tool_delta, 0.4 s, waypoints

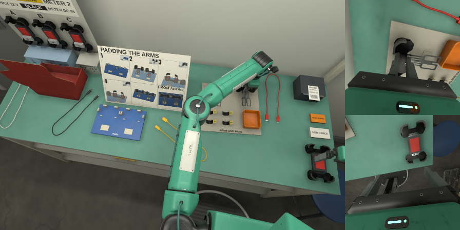R 594 792 143, -1 100 0, 98 1 -20, 110. L 366 938 552, -1 100 -1, -6 -1 -100, 17. Base. Camera 996, -1 92 39, 100 1 0

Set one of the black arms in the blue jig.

R500500500 L458527426500500501483 B500500500
